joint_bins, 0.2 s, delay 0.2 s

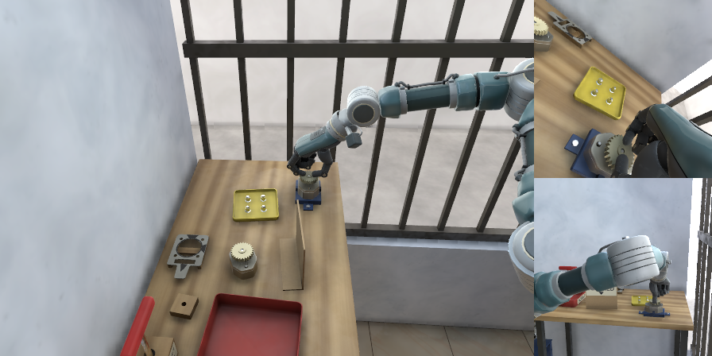R joints 56 133 -71 105 111 -39 -2, 260 -618 51, 2 -2 -100, 91 -42 3, 5, tips 17 32 104, 18 61 106, 7 43 75, -10 40 67, -21 39 60. Torso joints 475. Base. Camera 554 82 621, -21 -77 -60, -96 28 -3

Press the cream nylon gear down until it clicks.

128 132 137 128 132 119 127 120 127 115 127 127 142 126 128 128 128 128 128 128 128 128 128 128 128 128 128
